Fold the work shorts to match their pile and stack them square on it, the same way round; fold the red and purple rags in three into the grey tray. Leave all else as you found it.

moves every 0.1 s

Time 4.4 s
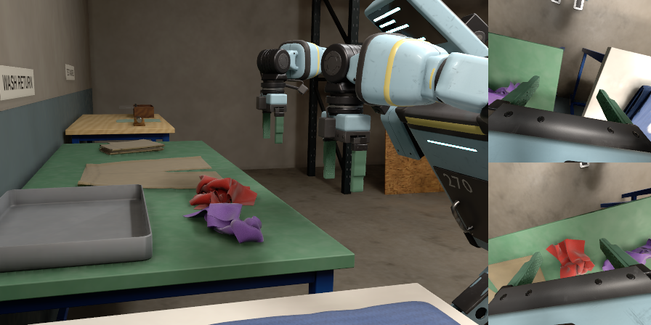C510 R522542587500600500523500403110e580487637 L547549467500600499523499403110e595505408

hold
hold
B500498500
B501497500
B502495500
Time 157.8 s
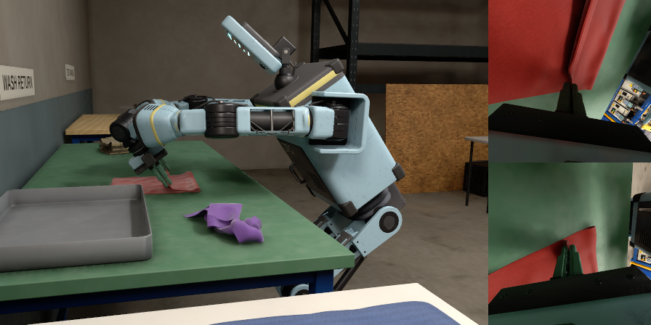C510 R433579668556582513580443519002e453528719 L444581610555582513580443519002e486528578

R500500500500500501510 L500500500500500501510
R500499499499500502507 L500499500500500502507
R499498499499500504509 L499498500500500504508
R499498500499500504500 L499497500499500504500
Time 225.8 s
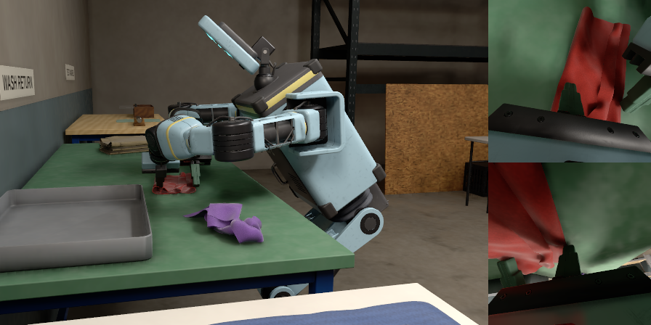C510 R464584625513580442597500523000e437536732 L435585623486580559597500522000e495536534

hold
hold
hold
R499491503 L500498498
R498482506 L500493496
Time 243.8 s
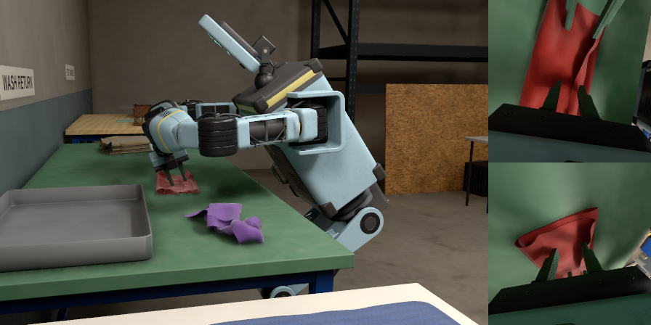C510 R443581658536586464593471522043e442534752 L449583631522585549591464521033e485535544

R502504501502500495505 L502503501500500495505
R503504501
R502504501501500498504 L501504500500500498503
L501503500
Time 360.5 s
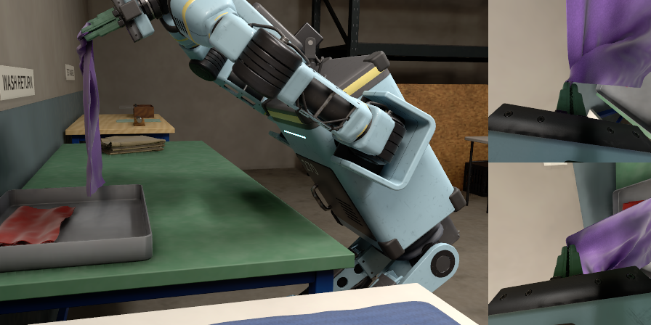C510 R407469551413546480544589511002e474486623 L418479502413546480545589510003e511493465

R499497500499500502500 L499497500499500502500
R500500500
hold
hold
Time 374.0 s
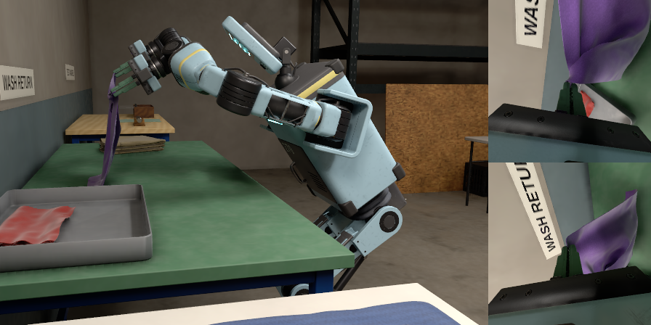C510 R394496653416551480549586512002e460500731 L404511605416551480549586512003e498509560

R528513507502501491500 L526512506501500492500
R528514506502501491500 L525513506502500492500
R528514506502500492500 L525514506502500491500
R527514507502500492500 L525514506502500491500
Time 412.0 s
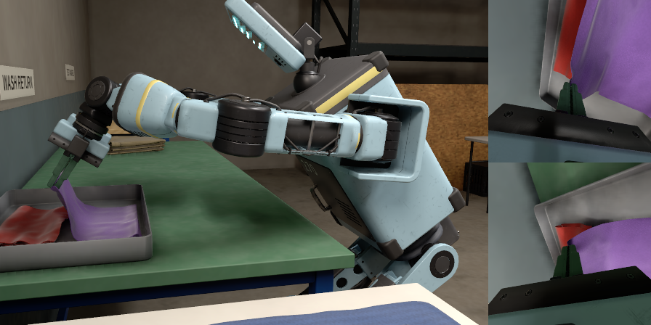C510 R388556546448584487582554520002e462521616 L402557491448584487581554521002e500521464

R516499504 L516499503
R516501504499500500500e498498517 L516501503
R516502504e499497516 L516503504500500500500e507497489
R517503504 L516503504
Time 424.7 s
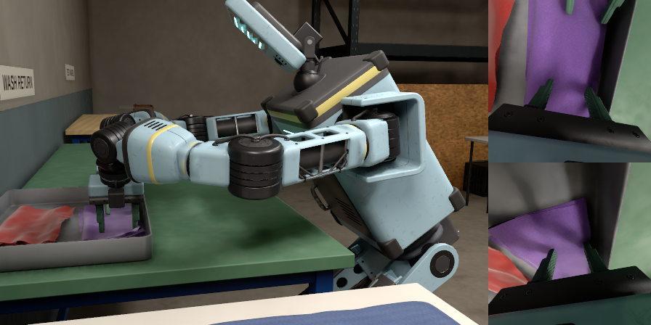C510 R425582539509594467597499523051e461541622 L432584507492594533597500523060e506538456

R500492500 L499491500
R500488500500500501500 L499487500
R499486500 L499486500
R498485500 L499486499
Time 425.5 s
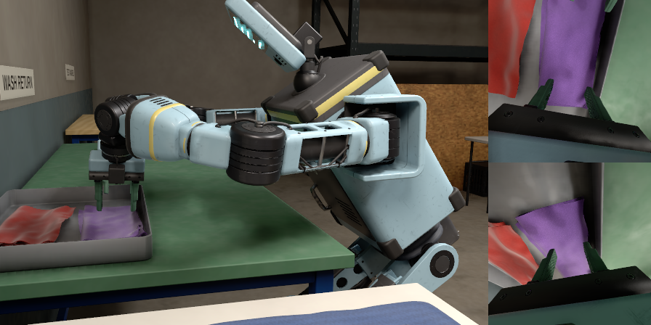C510 R423569543500595470597507522051e460534624 L432571504486595527597507523060e506532455

R495483513503500507500 L502483490494499505500
R496486511503500507500 L501487492494500504500
R497492507 L500493496
L500497499499500501500
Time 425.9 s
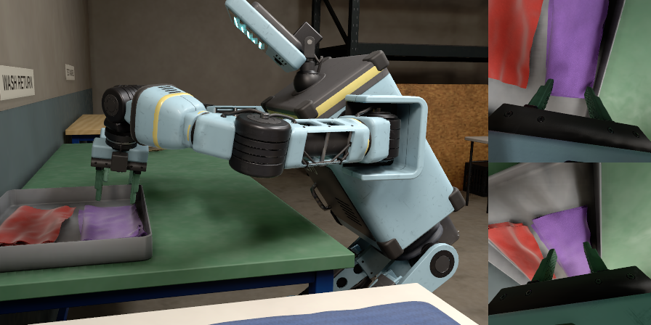C510 R422564546492596473596514523051e460531628 L432566502482596521596513523060e508528453

hold
hold
R503493507502500502510 L505492497498500500508
R506485514504501503520 L511483494495499501516
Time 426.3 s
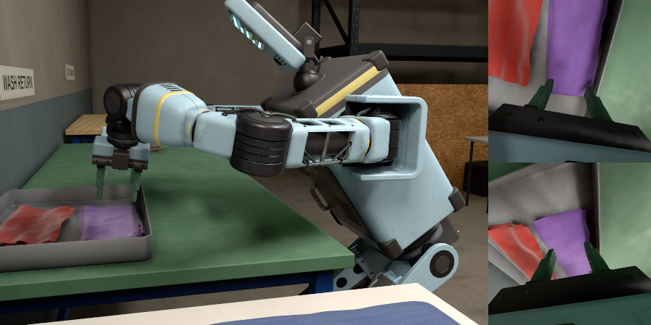C510 R422562548491596475596515523062e460530628 L433564501481596518596514523060e508527453

R508478521505501504500 L516476491494499501500
R510476523505501503512e501483518 L519474490494499501523
R511475526505501503500 L520473490494499501500
R512475528505501503509 L522474490494499501521
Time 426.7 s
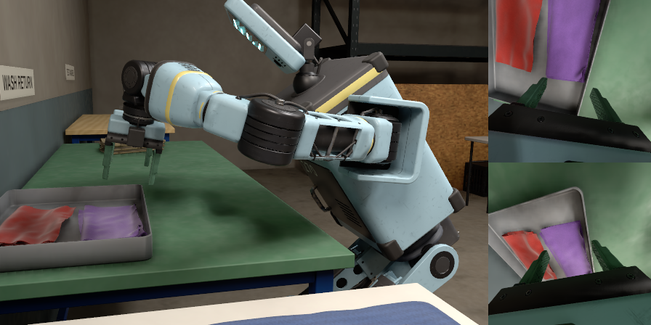C510 R427552559485597483596519522088e460524636 L441553497479597509596519523089e512522449

R513476527504501503500 L522475491495499501500
R514480527504501503503 L523479492495499500503
R515483527503500502500 L524482493496500500500e512487492
R517484528503500501503 L525484493497500500503e515488490
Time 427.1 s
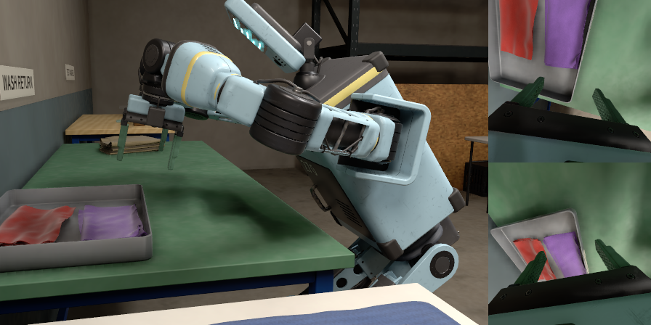C510 R432545569481597487595522522093e462519645 L450545493478597503595521522093e518516444

R520484530e508489525 L528484494498500499500
R521485531502501500503e511484529 L530485495498500499504
R522485531502501500500e514479530 L531485495498499499500
R523486531502500499504e516480530 L532487496498499499503
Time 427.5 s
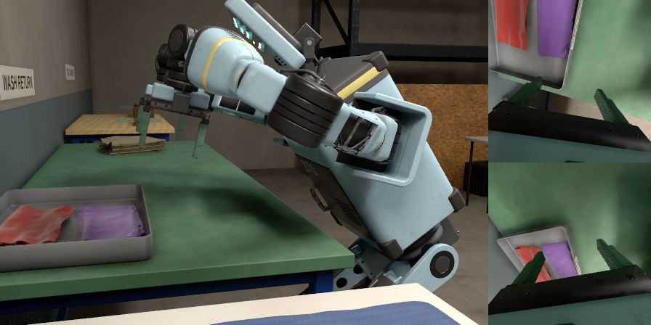C510 R443537584480598491595522522104e467513658 L464537491478598500595521523103e525512440

R523486530502500500500e516485528 L532487496498500499500
R523488530502500500503e514492525 L531488497498500499503e520487492
R521490527502500500500e512496521 L528490497e519486494
R519491524502501500503e511497518 L525491498498499499504
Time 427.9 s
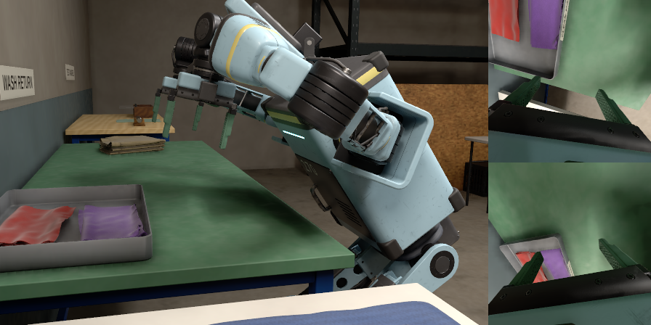C510 R452533596479598493595522522110e473508669 L477532489479598497595521522110e533508436

R516494519502501500500e510496514 L520494498
R512495514502500500500e507497509 L515496499498500499500
R506497508 L508498499
L503499500
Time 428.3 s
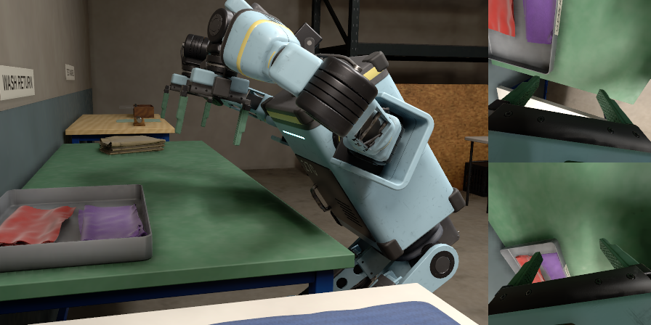C510 R457531601479598495595521522109e477507674 L483531489480598495595521522110e536507435

hold
hold
hold
hold
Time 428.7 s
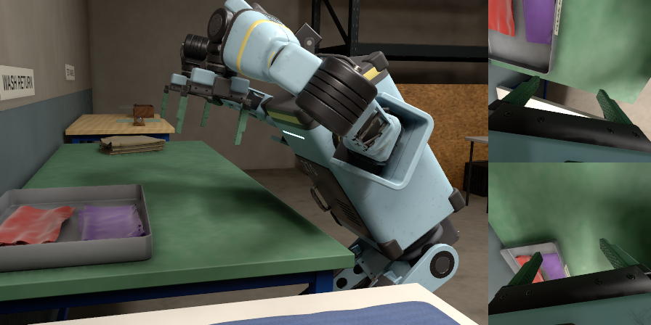C510 R456531601479598495595521522109e477507674 L483531489480598495595521522110e536507435

hold
hold
hold
hold
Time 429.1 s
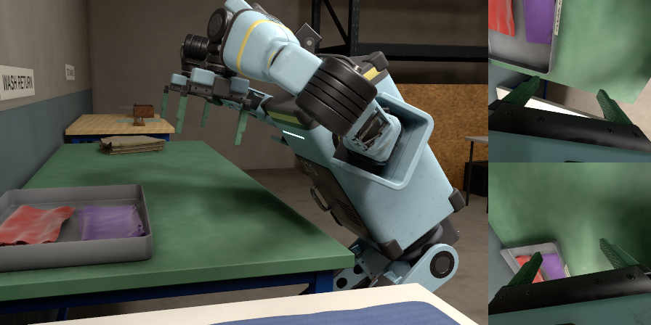C510 R456531601479598495595521522109e477507674 L483531489480598495595521522110e536507435

done
